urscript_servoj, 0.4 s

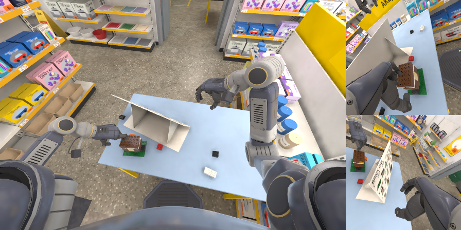R joints 31 44 -33 114 51 -109 -9, 445 -144 1102, 0 1 -100, 71 71 0, 47, tips 15 16 125, 24 78 125, 6 78 125, -10 40 66, -21 39 60. L joints 98 59 -104 103 91 -69 -67, 343 276 913, -1 0 -100, -34 94 1, 34, tips 15 -13 110, 15 -80 110, 6 -43 74, -10 -40 66, -21 -39 59. Torso joints 664. Base. Head 0 56. Camera 107 -7 1513, 56 0 -83, 0 -100 0
servoj([0.5486, 0.7600, -0.5770, 1.9957, 0.8917, -1.9027, -0.1548]) # right
rq_move(130) # right
set_thumb([0.015, 0.016, 0.125]) # right
set_index([0.024, 0.078, 0.125]) # right
set_middle([0.006, 0.078, 0.125]) # right
set_ring([-0.010, 0.040, 0.066]) # right
set_little([-0.021, 0.039, 0.060]) # right
servoj([1.7109, 1.0288, -1.8124, 1.8057, 1.5796, -1.1998, -1.1715]) # left
rq_move(165) # left
set_thumb([0.015, -0.013, 0.110]) # left
set_index([0.015, -0.080, 0.110]) # left
set_middle([0.006, -0.043, 0.074]) # left
set_ring([-0.010, -0.040, 0.066]) # left
set_little([-0.021, -0.039, 0.059]) # left
set_torso([0.664])
set_base([0.000, 0.000, 0.0000])
set_head([0.0007, 0.9765])

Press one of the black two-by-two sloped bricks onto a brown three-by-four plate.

servoj([0.5512, 0.7592, -0.5764, 1.9884, 0.8921, -1.8994, -0.1629]) # right
set_thumb([0.015, 0.015, 0.125]) # right
servoj([1.7030, 1.0282, -1.8108, 1.8035, 1.5774, -1.1986, -1.1650]) # left
set_index([0.015, -0.081, 0.110]) # left
set_base([-0.001, 0.002, -0.0003])
